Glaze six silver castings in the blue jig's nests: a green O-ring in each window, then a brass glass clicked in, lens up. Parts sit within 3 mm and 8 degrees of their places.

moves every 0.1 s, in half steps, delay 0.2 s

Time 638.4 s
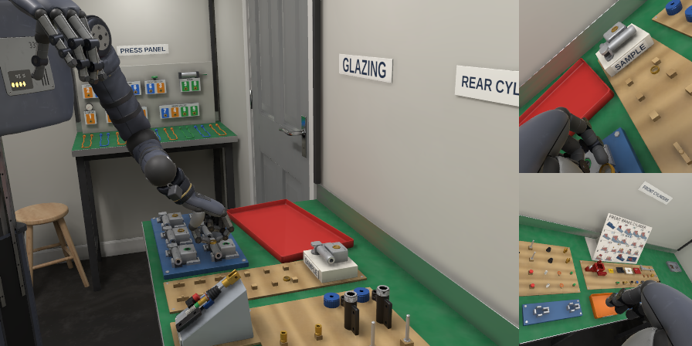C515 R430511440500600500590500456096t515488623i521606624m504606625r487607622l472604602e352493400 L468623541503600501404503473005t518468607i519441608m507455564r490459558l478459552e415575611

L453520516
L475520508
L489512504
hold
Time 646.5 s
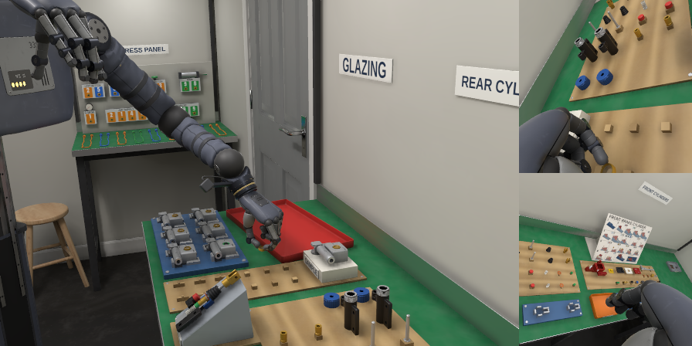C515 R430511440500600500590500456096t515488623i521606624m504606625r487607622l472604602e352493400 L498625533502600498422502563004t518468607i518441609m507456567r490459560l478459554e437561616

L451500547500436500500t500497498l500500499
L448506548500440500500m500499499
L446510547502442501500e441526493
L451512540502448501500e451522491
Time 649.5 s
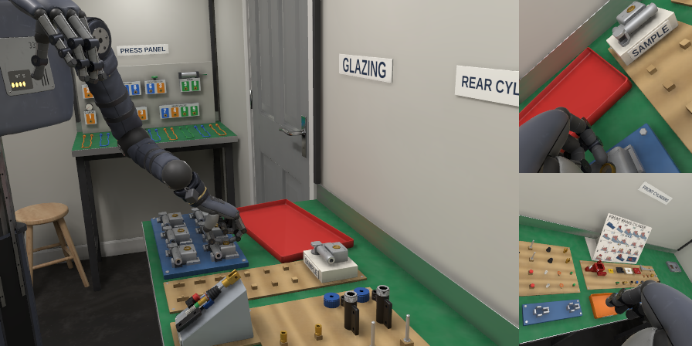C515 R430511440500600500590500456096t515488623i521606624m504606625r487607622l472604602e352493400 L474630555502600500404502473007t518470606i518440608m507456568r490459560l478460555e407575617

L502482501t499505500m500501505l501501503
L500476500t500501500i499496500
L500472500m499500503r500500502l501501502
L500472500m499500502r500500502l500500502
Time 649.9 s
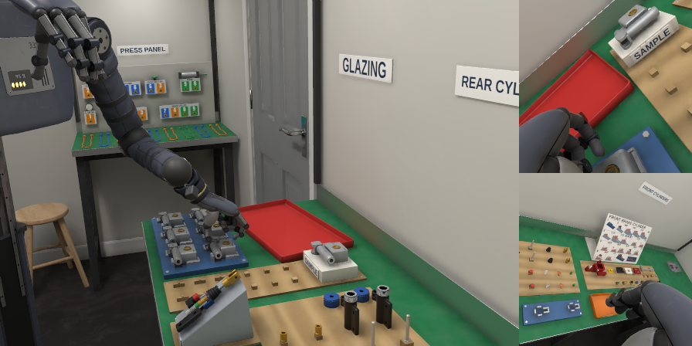C515 R430511440500600500590500456096t515488623i521606624m504606625r487607622l472604602e352493400 L475627555502600500404502473019t517477607i518430608m507457571r490459562l478461557e407575617

L499474502r500500502
Lm500500501r500500502
L500496500
hold
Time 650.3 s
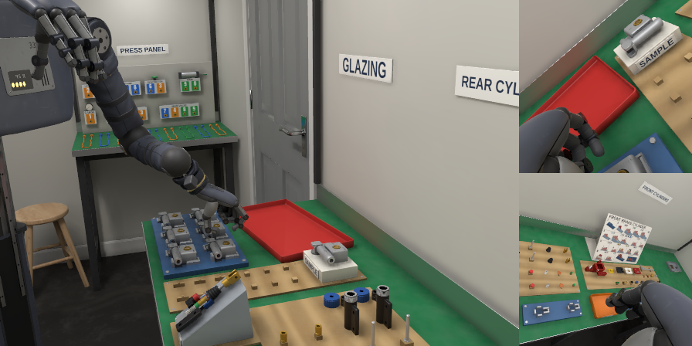C515 R430511440500600500590500456096t515488623i521606624m504606625r487607622l472604602e352493400 L474622555502600500404502473017t518476607i517431608m506457574r490459564l478461559e408574618

Lr500501501
hold
Lt513495503i499493503m500500506r500500502
Lt535476500i500469509m499489531r500502515l501502505
Lt546457489i504443501m497447551r497477547l497493529
Lt536443474i508443490m498403529r492426548l486458544
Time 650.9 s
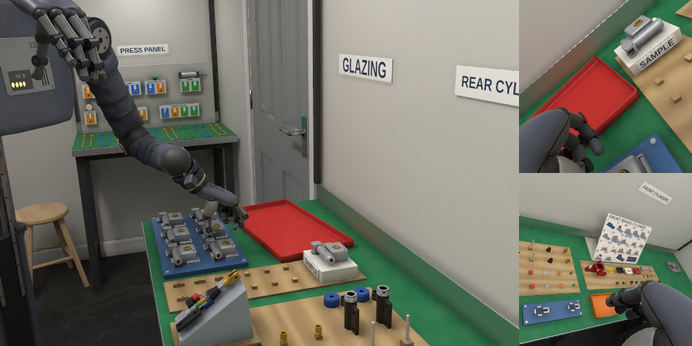C515 R430511440500600500590500456096t515488623i521606624m504606625r487607622l472604602e352493400 L474622555502600500404502473017t520475608i517429609m506457575r490460566l478461559e408574618

Lt507443466i508459481m500403494r493396512l477425525
Lt490459473i506484489l483429499
Lt492481484i503494495m501489492r500472487l494463489
Lt494497499i498508508m500507506r500498498l499488492
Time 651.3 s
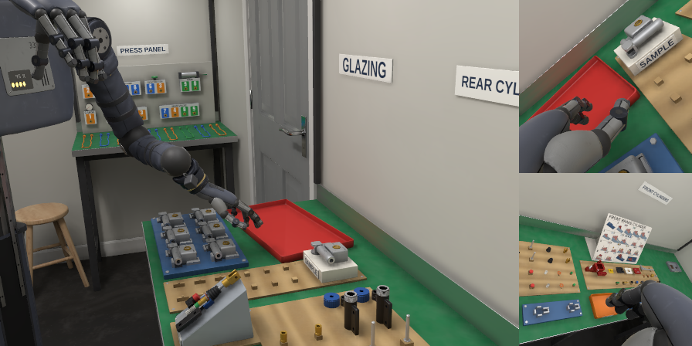C515 R430511440500600500590500456096t515488623i521606624m504606625r487607622l472604602e352493400 L474622555502600500404502473035t568409582i524362602m504357612r483375613l460406603e408574618

Lt496515511i492537524m499547520r501520513l500504503
Lt488529515i491571527m500588500r504569511l507537512
Lt477541509i495576515m501588467r507593477l517570495
Lt469543497i499556501m502555452r506572453l518567465
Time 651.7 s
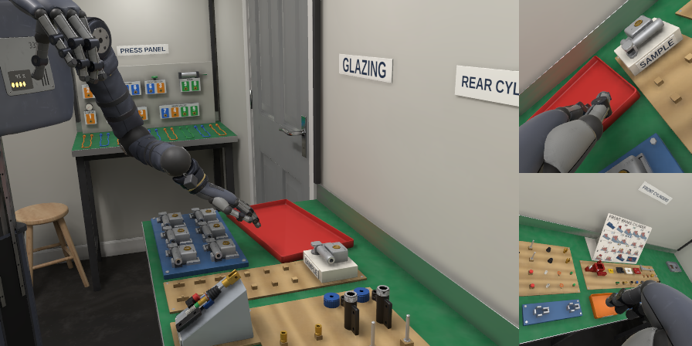C515 R430511440500600500590500456096t515488623i521606624m504606625r487607622l472604602e352493400 L474622555502600500404502473009t556405582i520382618m504381623r483374612l458388595e408574618

Li501526496r504529453l506539460
Lt486517495i500507498m501503489r501504478l504509475
Li501504499r500500492l504500493
Lt497502499m500500496l502499495
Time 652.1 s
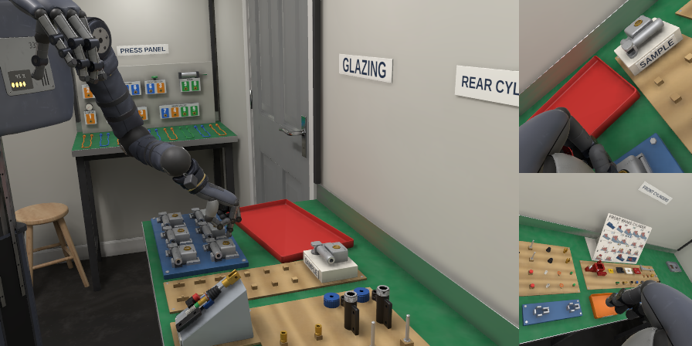C515 R430511440500600500590500456096t515488623i521606624m504606625r487607622l472604602e352493400 L474622555502600500404502473000t526452582i517448626m506456579r490460570l476462566e408574618

L497504500499500489500i500501500l501499496
L493508499499498476500t499501499
L488512498500498469500e472500508
L487512497501500467500
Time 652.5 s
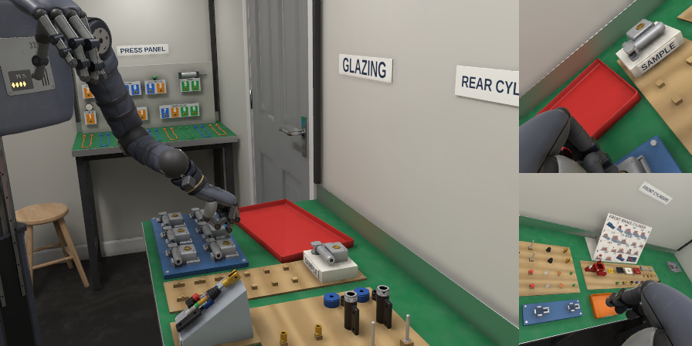C515 R430511440500600500590500456096t515488623i521606624m504606625r487607622l472604602e352493400 L474622555508600500404508473000t522456581i517452625m506456575r490460566l478461560e407574618

L488510498501500470500
L491510498501500477500
L497514497500500487500
L500516500
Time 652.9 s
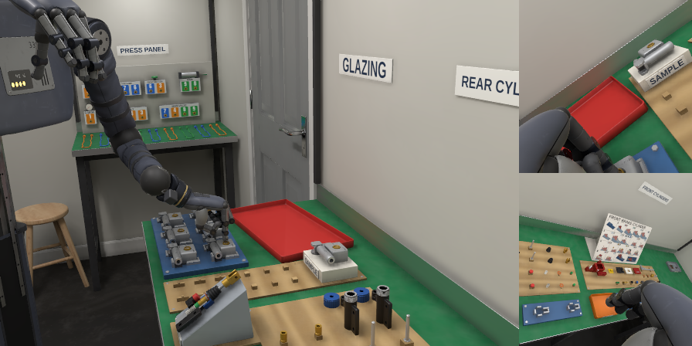C515 R430511440500600500590500456096t515488623i521606624m504606625r487607622l472604602e352493400 L473624554529596501408528473000t521456580i517452625m506456574r490460566l477461560e400575619

L502518501
L499524502
L499530502
L500534503
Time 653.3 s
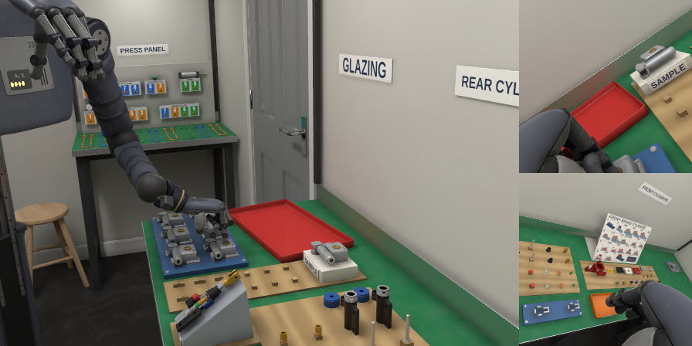C515 R429511440500600500590500456096t515488623i521606624m504606625r487607622l472604602e352493400 L473626554535594501410534473000t521456580i517452624m506456574r490460566l477461560e399575619

L502536501
L502536501
Li500501500
L503536503
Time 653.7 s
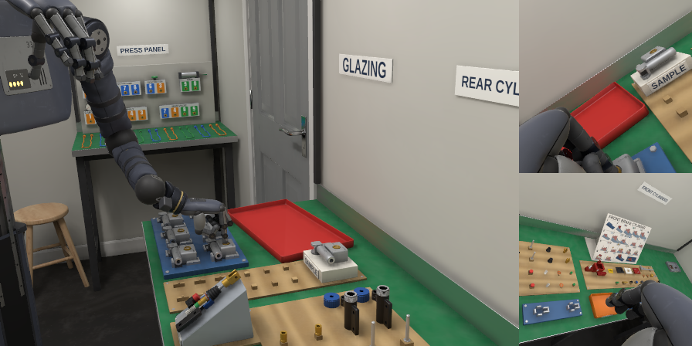C515 R428511440500600500590500456096t515488623i521606624m504606625r487607622l472604602e352493400 L473626554537593500411536473000t521456580i517452625m506456574r490460566l477461560e398575618

hold
Li500499500
L502532501
L502516501i500500501
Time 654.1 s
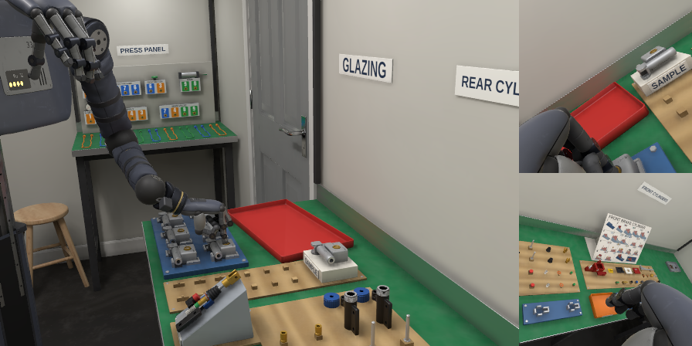C515 R429511440500600500590500456096t515488623i521606624m504606625r487607622l472604602e352493400 L473626554537593500411536473000t521456580i517453624m506456574r490460566l477461560e398575618

L500498503
L497482500
L490470497i500498501e502496507
L464476491i500500501e491498505
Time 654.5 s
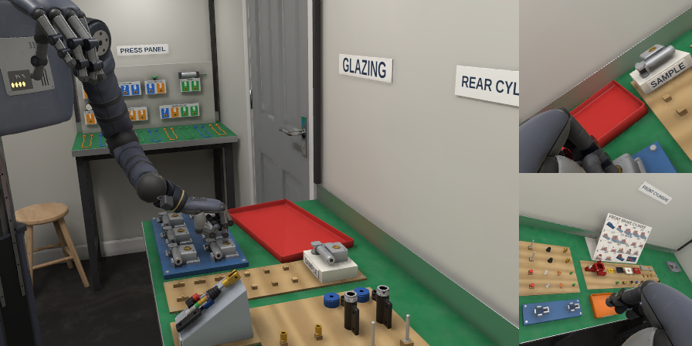C515 R430511440500600500590500456096t515488623i521606624m504606625r487607622l472604602e352493400 L473625554534594501410533473000t521456580i517452624m506456574r490460566l477461560e398575619

L440490485
L426498480
L422502478
L433504481
